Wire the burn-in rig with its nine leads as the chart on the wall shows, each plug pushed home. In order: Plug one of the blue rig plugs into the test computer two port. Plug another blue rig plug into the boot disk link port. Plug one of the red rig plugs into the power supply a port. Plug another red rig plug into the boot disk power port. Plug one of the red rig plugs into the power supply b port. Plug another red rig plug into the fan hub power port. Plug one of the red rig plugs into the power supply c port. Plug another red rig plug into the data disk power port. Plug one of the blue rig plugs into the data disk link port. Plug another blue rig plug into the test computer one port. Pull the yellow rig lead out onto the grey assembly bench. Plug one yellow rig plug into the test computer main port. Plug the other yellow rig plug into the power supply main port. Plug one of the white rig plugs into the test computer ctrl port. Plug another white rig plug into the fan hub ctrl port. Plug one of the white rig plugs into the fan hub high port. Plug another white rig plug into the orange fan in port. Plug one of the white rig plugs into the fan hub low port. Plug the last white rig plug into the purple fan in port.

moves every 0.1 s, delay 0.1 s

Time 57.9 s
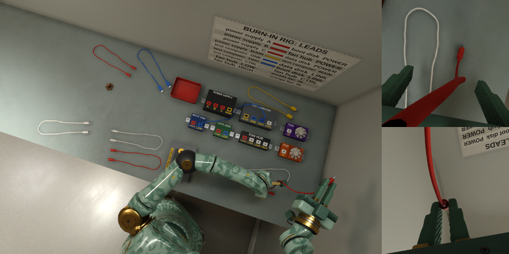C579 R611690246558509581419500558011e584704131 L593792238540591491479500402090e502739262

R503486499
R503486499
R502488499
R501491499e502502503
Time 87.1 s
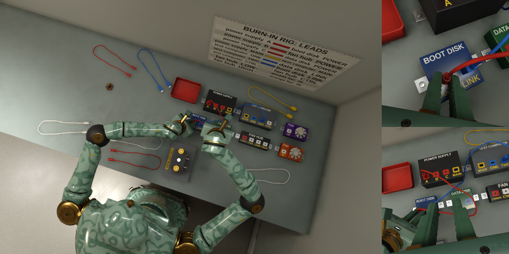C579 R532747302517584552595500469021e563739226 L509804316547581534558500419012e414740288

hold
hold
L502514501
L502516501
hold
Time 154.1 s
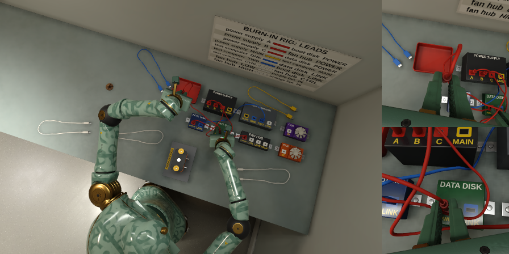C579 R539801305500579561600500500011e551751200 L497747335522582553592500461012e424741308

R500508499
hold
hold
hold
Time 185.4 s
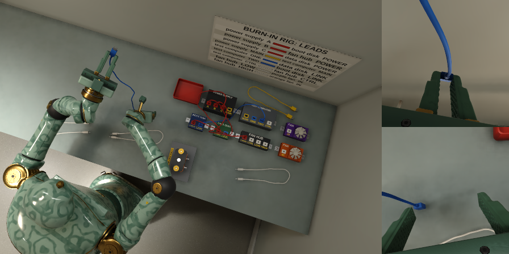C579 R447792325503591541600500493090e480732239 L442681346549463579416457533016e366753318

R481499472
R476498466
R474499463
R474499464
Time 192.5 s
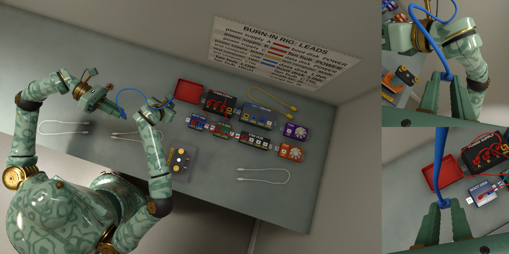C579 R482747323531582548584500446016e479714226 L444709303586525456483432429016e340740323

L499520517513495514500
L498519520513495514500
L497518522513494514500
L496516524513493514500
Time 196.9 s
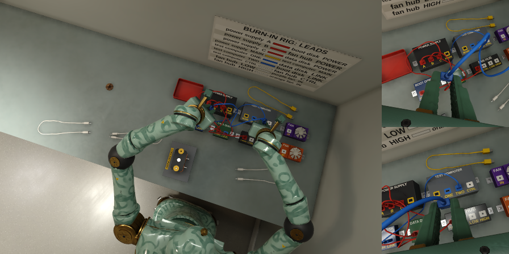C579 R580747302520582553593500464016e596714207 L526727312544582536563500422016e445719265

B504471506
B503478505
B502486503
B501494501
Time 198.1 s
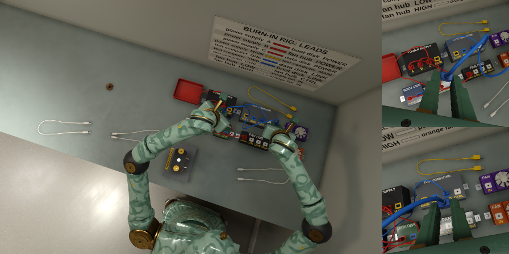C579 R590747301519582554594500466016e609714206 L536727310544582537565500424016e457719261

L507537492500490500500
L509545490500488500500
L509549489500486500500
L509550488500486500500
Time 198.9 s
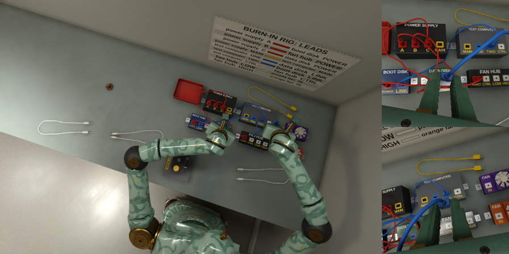C579 R590747301519582554594500466016e609714206 L543762303529582550586500450016e456726265

L508550490500487500500
L506549491500490500500
L504541493500494500500
L501531497500497499500
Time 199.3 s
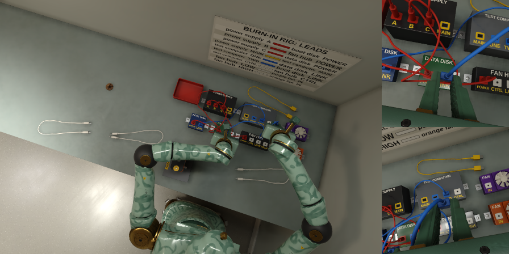C579 R590747301519582554594500466016e609714206 L547783299519582554594501466016e464731267

L500517498
hold
hold
hold
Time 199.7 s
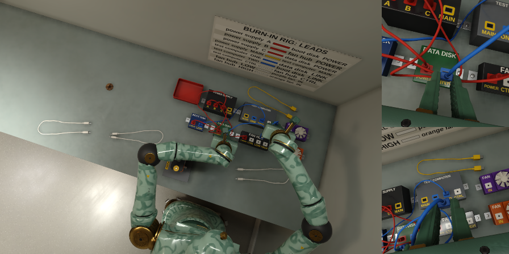C579 R590747301519582554594500466016e609714206 L547792298518582555595500469016e466734268

L503499505499500501500
L506499511499500502500
L508499513499500502500
L507500511499500502500
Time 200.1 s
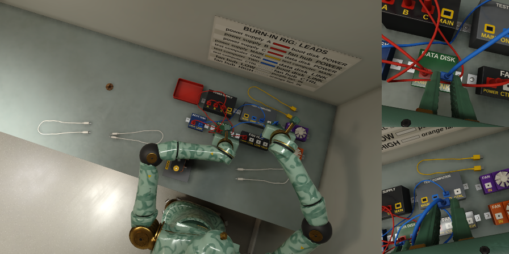C579 R590747301519582554594500466016e609714206 L549792301517583554595501469016e468735268

L504507507
L501515502
L500520500e502508502
L499519499
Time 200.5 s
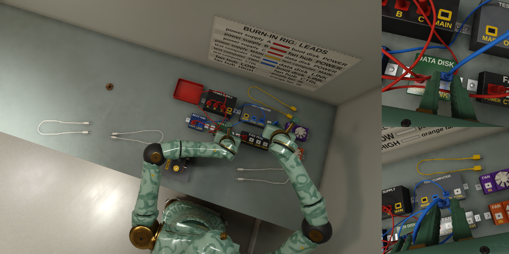C579 R590747301519582554594500466016e609714206 L550796304516583553595502469016e471738268

L499512496
L498504494
L498499495
L498497497
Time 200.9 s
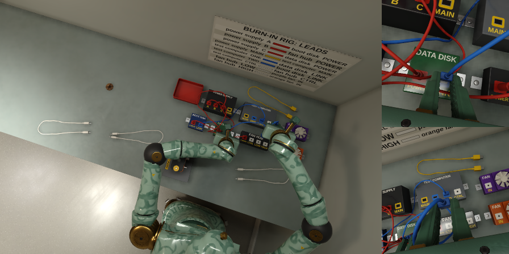C579 R590747301519582554594500466016e609714206 L550800302516583553595502469016e471740269

hold
hold
hold
L500501500
L500503500
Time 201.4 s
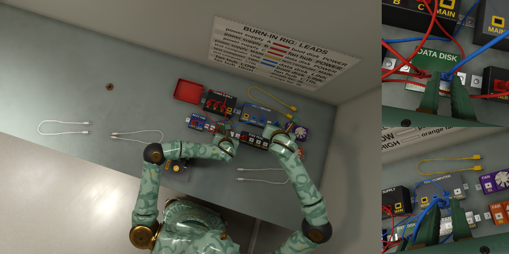C579 R590747301519582554594500466016e609714206 L549800302516583553595502469016e470739269

L500504499499500500500
L500505499
L500507499
L499510499
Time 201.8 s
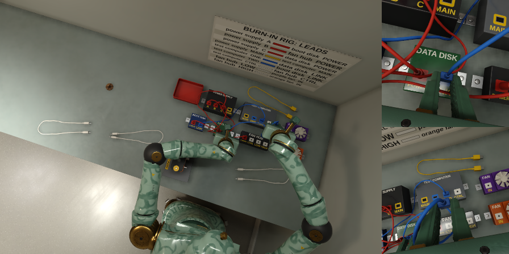C579 R590747301519582554594500466016e609714206 L550801302516583553595502469016e471740269

hold
L499508499
hold
hold
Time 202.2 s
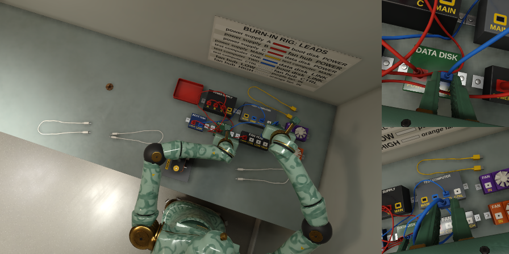C579 R590747301519582554594500466016e609714206 L550802302516583554595502469016e471741269

hold
L500508500
L500509500
L500513501
L500516501
L500517501498500500500
hold
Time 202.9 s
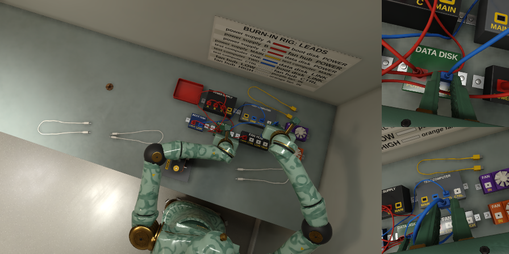C579 R590747301519582554594500466016e609714206 L550803302516583554595502469016e471741269

hold
hold
L500515501
L500516501
hold
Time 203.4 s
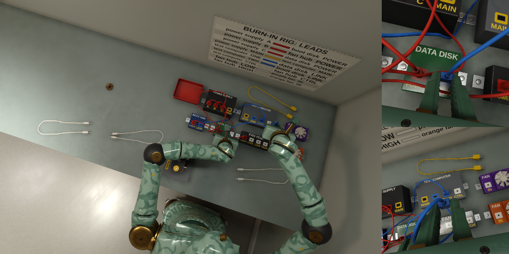C579 R590747301519582554594500466016e609714206 L550803302517582555595501469016e471742269

hold
L499508500
L499501499497500502510
L499500499
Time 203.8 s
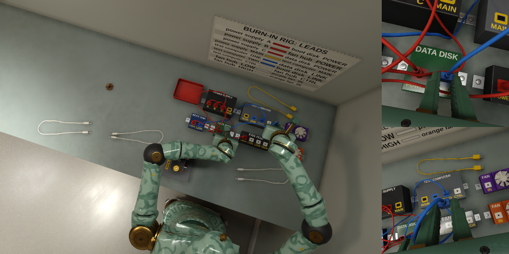C579 R590747301519582554594500466016e609714206 L550803302517582555595501469016e470741269

L499499499498500501500
hold
hold
hold
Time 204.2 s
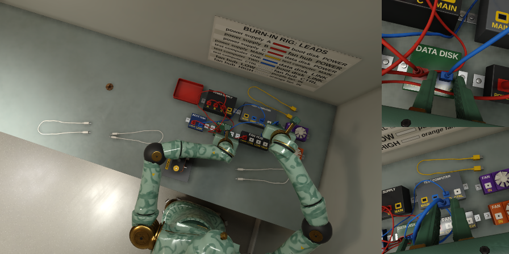C579 R590747301519582554594500466016e609714206 L549803302516583553595502469026e471741269

L500500499
hold
hold
L500501499
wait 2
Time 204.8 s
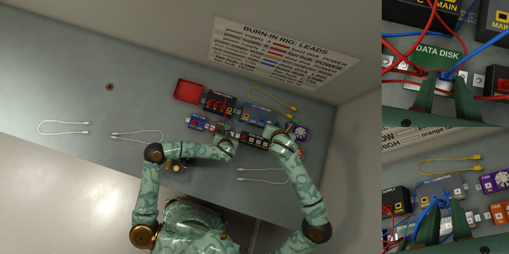C579 R590747301519582554594500466016e609714206 L549803302516584553595502469026e471741269

hold
L501503504501500499500
L502506509502500498500
L503507512502500498500
L503504512
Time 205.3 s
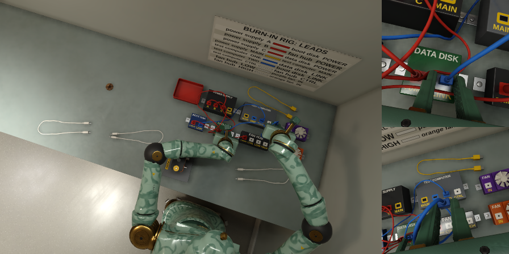C579 R590747301519582554594500466016e609714206 L550805304517583554595501469026e471742270

L502502508
hold
hold
L500500500500500500474
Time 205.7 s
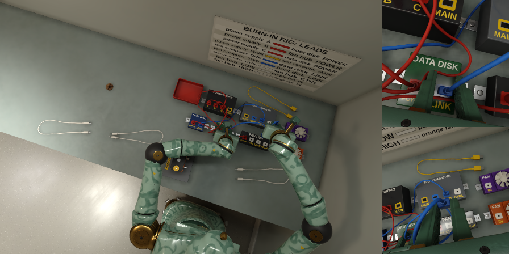C579 R590747301519582554594500466016e609714206 L551805307517582554595501469026e471744270

hold
hold
L499500500
hold
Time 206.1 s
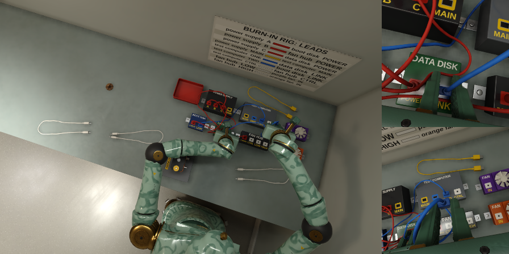C579 R590747301519582554594500466016e609714206 L551805307517582554595500469016e471744270

hold
L500508500
L500516501
L500521502
L500524502
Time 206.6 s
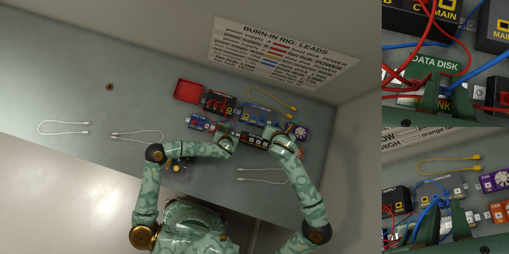C579 R590746300519582554594500466016e609714206 L551805307518581556595500469016e472745270

L500525502
L501502503499500500500
hold
L501503503500500500500
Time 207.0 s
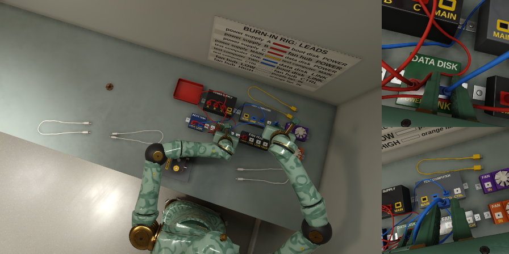C579 R590748301519582554594500466016e609714206 L551805307518581556595500469016e471745270

hold
hold
hold
hold
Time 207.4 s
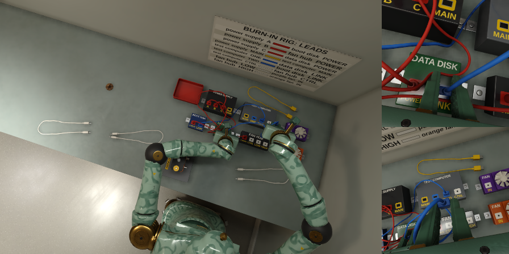C579 R590747301519582554594500466016e609714206 L551805307518581556595500469016e471745270

hold
hold
hold
L501502503
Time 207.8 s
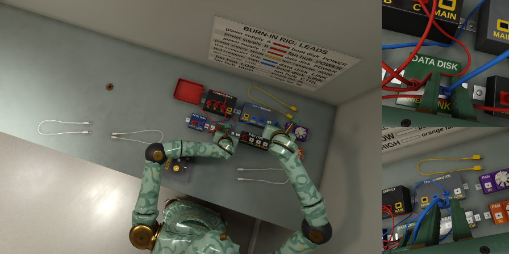C579 R590747301519582554594500466016e609714206 L551805307518581556595500469016e471745270

L501502503501500500510
hold
hold
hold
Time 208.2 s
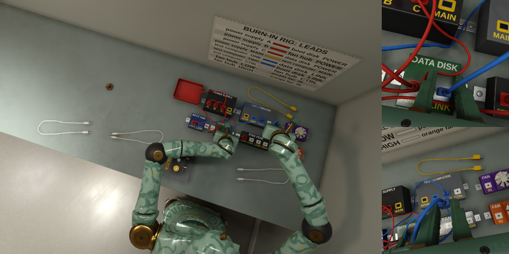C579 R590747301519582554594500466016e609714206 L551805307518581556595501469026e471745270

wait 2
L499492496
L497481490
L494467483
R499500499 L491458480
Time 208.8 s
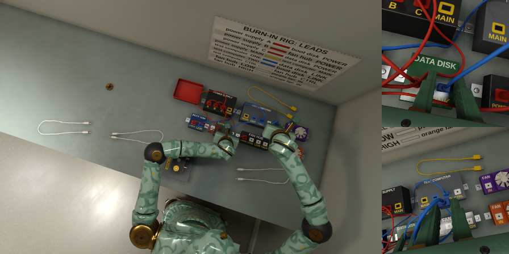C579 R590747302519582554594500466016e609714206 L550801305518581556595500469026e470742270

R497509504 L489453486
R495520510 L488452495500500501500
R492533516500499500500 L486454507499500502500
R491540519 L485455517
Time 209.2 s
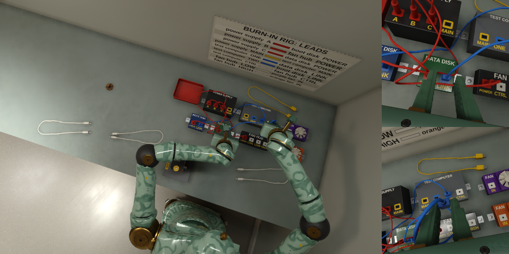C579 R589753304519582554594500466016e609716208 L546782300518580557595501469026e465731267

R491544521 L485455520
R490545521501499499500 L484454519
R491546518e491522516 L485453516500501500500
R493544515e492521513 L485455513499502500500
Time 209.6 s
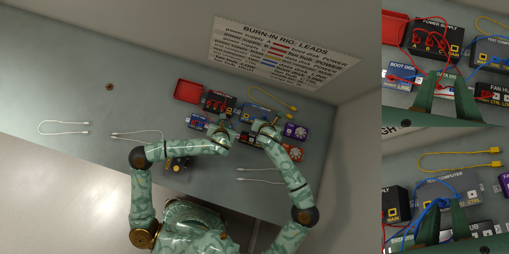C579 R585771313519582554595500468016e606725216 L539763308517581556595501469026e460725264

R495538509500499500500e496518509 L488461509499502499500
R498530503 L491471506500502499500
R500517500 L495483503
hold
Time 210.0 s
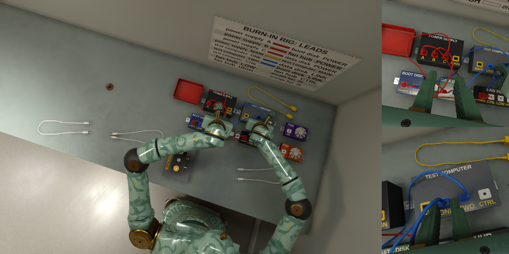C579 R583786316518582554595500469016e603733220 L535749312520582554594500466026e457721262

R500499499
hold
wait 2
R499507505501499499500
R498515510502499499500
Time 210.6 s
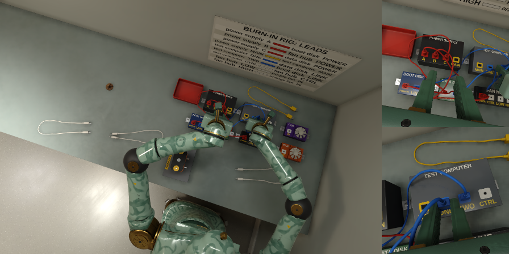C579 R583787316518582554595500469016e604734221 L534748312520582554594500466026e457720262

R498519509
R499515504
R499508500
R499502499
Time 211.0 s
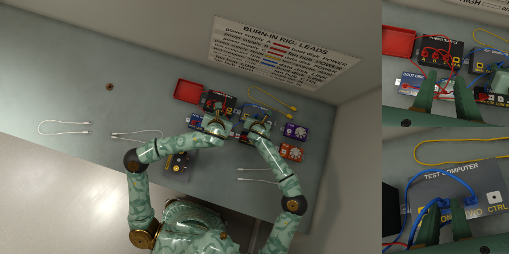C579 R583794320518581556595499469016e602739223 L534748312520582554594500466026e457720262

hold
hold
R500501499
R500503499
R500505499
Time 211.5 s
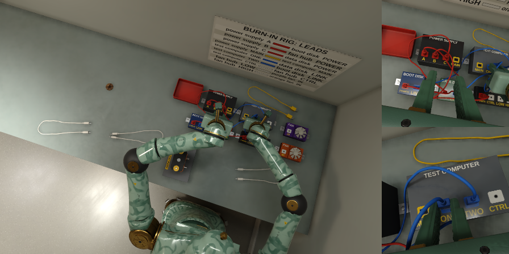C579 R583794320518581556595500470016e602739223 L534748312520582555594500466026e457720262

R500506499
R500507499
R500509499
R500509499
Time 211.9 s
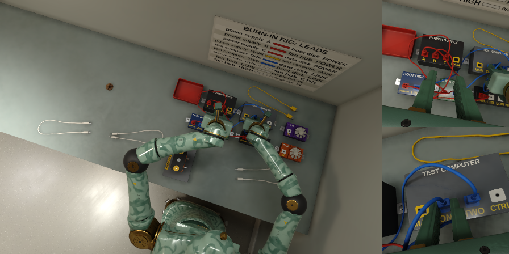C579 R583796320518580556595500469016e602740223 L534748312520581555594500466026e457720262

R500507499499500500500
hold
hold
hold
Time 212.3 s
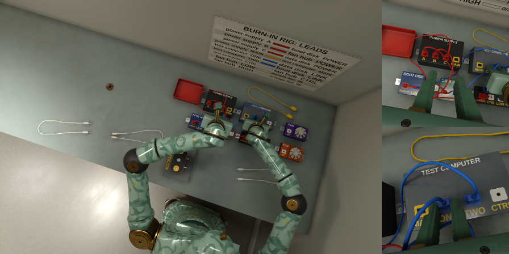C579 R583797320519580557595500469016e603740223 L534748312520582555594500466026e457720262

R500506500
R501509501
R501513501
R501515502
R501516502
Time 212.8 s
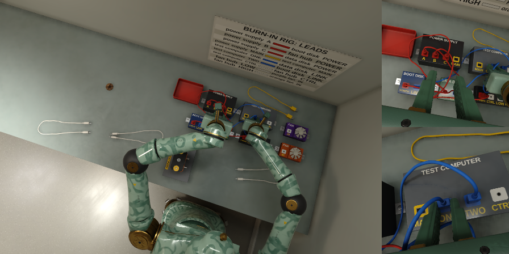C579 R583797320519580557595500469016e602741223 L534748311520581555594500466026e457720262

hold
hold
hold
R501508500
R500501499497500500510
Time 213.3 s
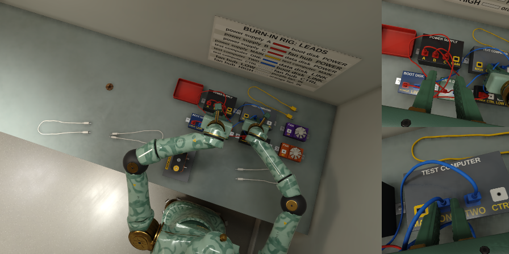C579 R583797320519579558595500469016e603741223 L534748311520581555594500466026e457720262

R500499499
hold
hold
hold
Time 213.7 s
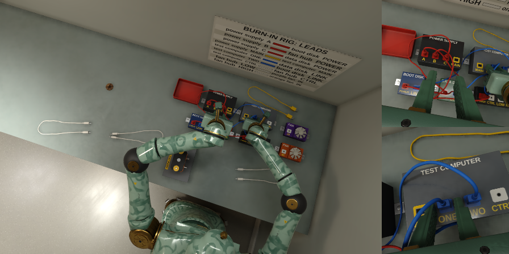C579 R583798320519581556595499469026e602740223 L534748312520582554594500466026e457720262

hold
R499496497e500494498 L490500503
R498491495e502491495 L479499506
R496485491e503486494 L466499510
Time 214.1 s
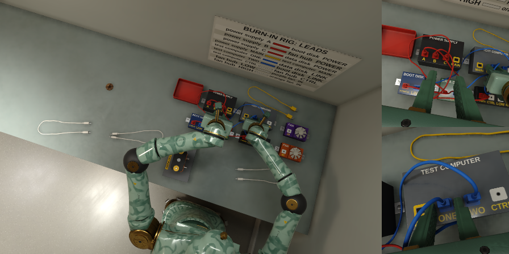C579 R583797319519581556595499469026e602740223 L533748312520582555594500466026e456720262

R496479488 L459499513
R496469485500500500500 L456499515
R496461484501499500500 L456498515
R499462487502497494500 L455499514
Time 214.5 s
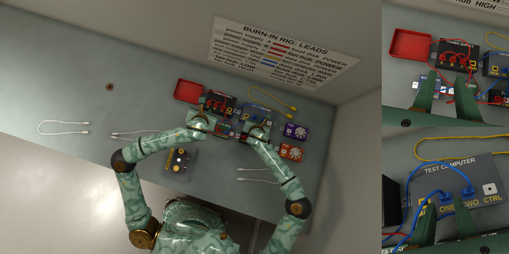C579 R581788315519581556595499469026e604733220 L518748318520581555594500466026e443724262

R503468493504495489500 L456499514499499500500
R504473498506493485500 L463499513
R506475500507492483500 L473499509
R508475501506492483500e497485493 L486499504
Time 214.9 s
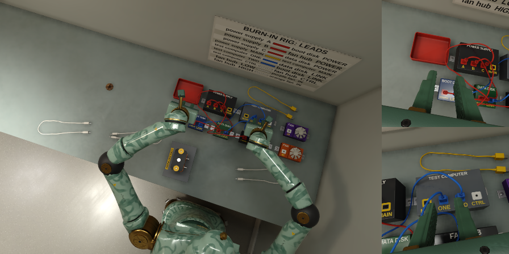C579 R582775311525574562596488476026e606724215 L500747323520582554594499466026e431728260

R509475503506492483500 L495499501
R510476505507492483500
R513479506507492483500
R514480508507492484500 L500500499
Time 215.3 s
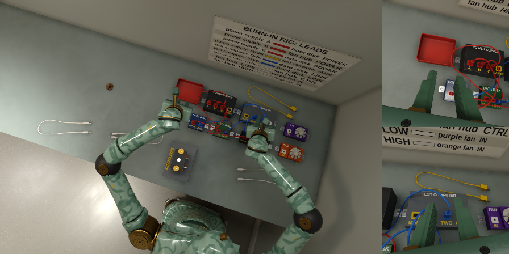C579 R585765313534560572593466484026e605719212 L496747325520582554594500466026e429729259

R515481508507492483500
R517483509507493483500
R518485510507493483500
R518486511507492483500
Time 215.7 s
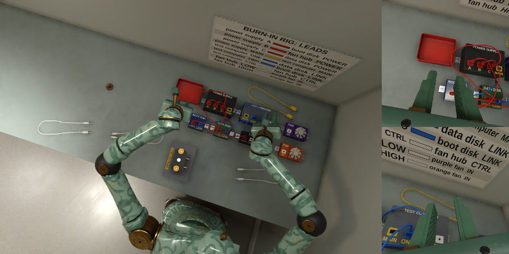C579 R592757316538544581584446490026e608719210 L496747324519582554594500466026e429729259

R517487511507492483500
R517486511507492483500e516513497
R517487511507492483500 Le500498499
R518487511507492484500
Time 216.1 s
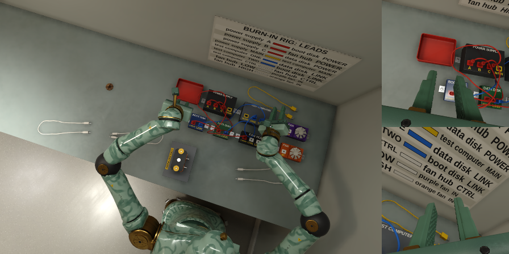C579 R599751321537526589569428492026e612722210 L496747324520582554594500466026e429729259

R517486510507492483500
R515486509507492483500
R515487510506492484500e515516497
R514490508505493486500
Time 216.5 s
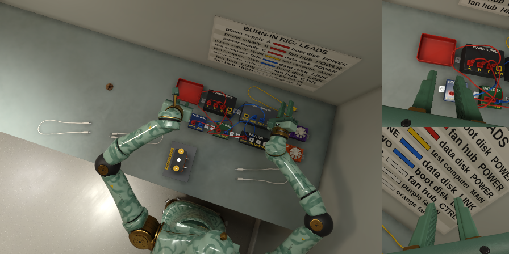C579 R606746326531509595551414492026e617725208 L496747324520582554594500466026e429728259

R511492505505495489500
R504494502
hold
R500499500
